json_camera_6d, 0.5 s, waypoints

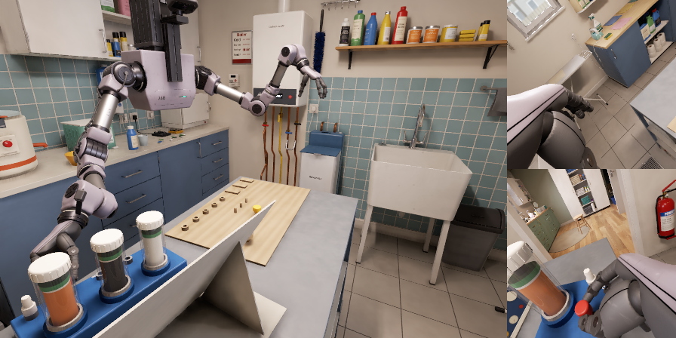R -412 241 563, 62 71 -33, -72 35 -60, 6, tips 15 32 125, 22 62 125, 5 45 63, -12 43 55, -28 40 51. L 280 -360 1262, -1 94 33, -80 -21 57, 96, tips 15 12 123, 26 -105 124, 5 -106 125, -16 -106 122, -40 -102 103. Base. Camera 496, 1 -94 -33
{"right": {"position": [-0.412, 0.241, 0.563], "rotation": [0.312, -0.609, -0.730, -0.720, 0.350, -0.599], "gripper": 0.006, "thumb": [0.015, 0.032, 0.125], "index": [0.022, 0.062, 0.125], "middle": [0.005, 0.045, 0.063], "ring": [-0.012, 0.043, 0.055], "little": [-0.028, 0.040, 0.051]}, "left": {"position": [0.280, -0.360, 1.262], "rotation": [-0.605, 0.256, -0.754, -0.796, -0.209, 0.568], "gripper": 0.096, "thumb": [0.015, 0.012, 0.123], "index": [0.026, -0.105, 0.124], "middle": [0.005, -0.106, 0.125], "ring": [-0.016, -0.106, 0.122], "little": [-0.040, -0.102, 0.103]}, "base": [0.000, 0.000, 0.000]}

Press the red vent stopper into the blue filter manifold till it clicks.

{"right": {"position": [-0.413, 0.243, 0.565], "rotation": [0.269, -0.586, -0.764, -0.712, 0.413, -0.568], "gripper": 0.000, "thumb": [0.017, 0.042, 0.122], "index": [0.021, 0.053, 0.122], "middle": [0.005, 0.045, 0.063], "ring": [-0.012, 0.043, 0.055], "little": [-0.027, 0.040, 0.051]}, "left": {"position": [0.280, -0.361, 1.262], "rotation": [-0.605, 0.256, -0.754, -0.796, -0.209, 0.568], "gripper": 0.096, "thumb": [0.015, 0.012, 0.123], "index": [0.026, -0.105, 0.124], "middle": [0.005, -0.106, 0.125], "ring": [-0.016, -0.106, 0.122], "little": [-0.040, -0.102, 0.103]}, "base": [0.000, 0.000, 0.000]}
